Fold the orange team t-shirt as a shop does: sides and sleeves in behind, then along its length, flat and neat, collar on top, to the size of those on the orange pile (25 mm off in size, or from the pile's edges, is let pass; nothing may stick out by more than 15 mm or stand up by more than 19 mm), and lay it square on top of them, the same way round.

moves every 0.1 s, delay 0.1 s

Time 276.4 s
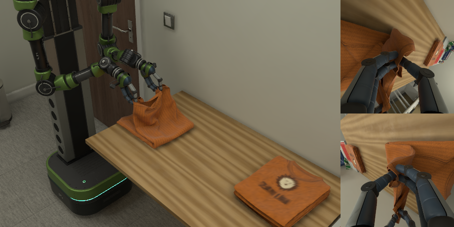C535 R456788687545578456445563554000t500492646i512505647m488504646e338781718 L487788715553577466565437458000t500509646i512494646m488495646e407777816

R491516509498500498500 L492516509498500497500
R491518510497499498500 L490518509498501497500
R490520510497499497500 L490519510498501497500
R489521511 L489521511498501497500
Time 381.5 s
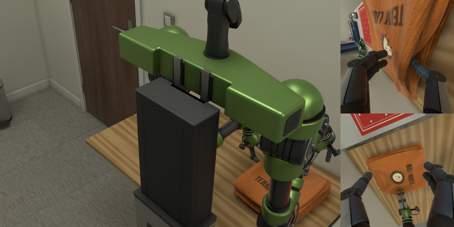C535 R636760534500600500413500451110t500436645i512563647m488563647e584760471 L604804587549565441459576550041t500529645i512472647m488472647e518758555

L486497514
L485495514
L486493513
L487489512
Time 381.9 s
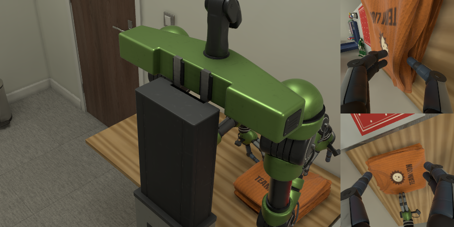C535 R636760534500600500413500451110t500436645i512563647m488563647e584760471 L600803591549564441459576550041t500529645i512472647m488472647e518758556

L489485511
L491481509
L493481506
L495485504
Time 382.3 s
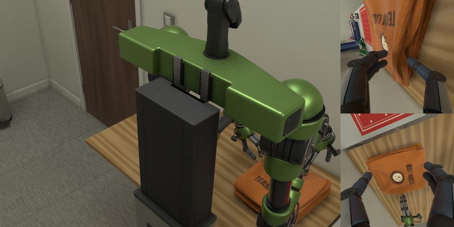C535 R636760534500600500413500451110t500436645i512563647m488563647e584760471 L597799595549565441459576550041t500529645i512472647m488472647e517758557

hold
hold
hold
hold
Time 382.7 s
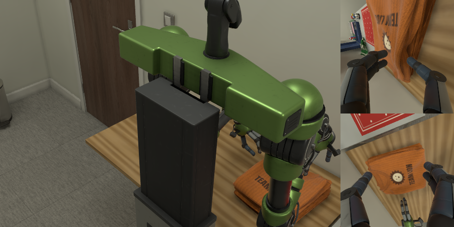C535 R636760534500600500413500451110t500436645i512563647m488563647e584760471 L596795596549565441459576550041t500529645i512472647m488472647e517758558

R501506503t500496500i500504500m500504500 L500502499499500499500
R503512506500499500500t500492500i500508500m500507500 L500504499498500498500
R505520510 L499507499497500497500
R506525513501499500500 L499509499496500497500
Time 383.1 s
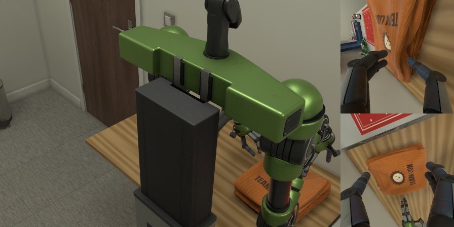C535 R636761535500600500413500451118t500432645i512567647m488567647e584760471 L596796596549564441460577549041t500529645i512472647m488472647e517758558

R507529515501499500500 L499511499495500496500
R508532516501498500500 L499512499495500496500
R509535517 L499513499494500495500
R509536518501498500500 L499513500494500495500
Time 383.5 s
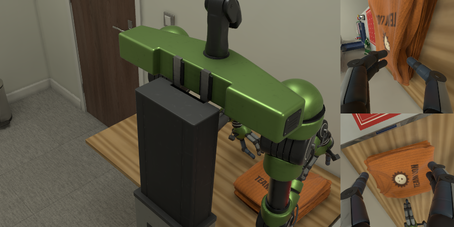C535 R639771541500600500414500449125t500428645i512571647m488570647e583760470 L596799596552558437463582545041t500529645i512472647m488472647e517758558

R509536519 L499513500494500495500
R509535519501498500500 L499513500495500495500
R509534517 L499513499495500495500
R508531515 L499511499495500496500
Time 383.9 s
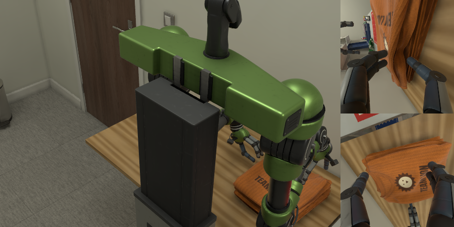C535 R642783547499600500415499447125t500428645i512571647m488570647e583760471 L596804596555550433468586539041t500529645i512472647m488472647e517758559

R507527513500499499500 L499510499496500496500
R506522511 L499508499497500497500
R503514507
R501507503501499500500
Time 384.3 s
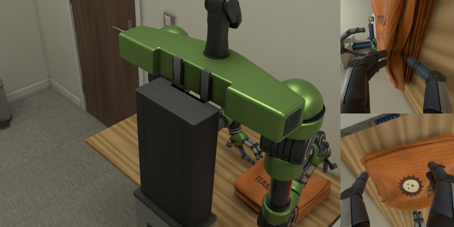C535 R645792551500600500415500447125t500428645i512571647m488570647e584760472 L596807596557545431472589535041t500529645i512472647m488472647e516758560

hold
hold
R500500499
hold
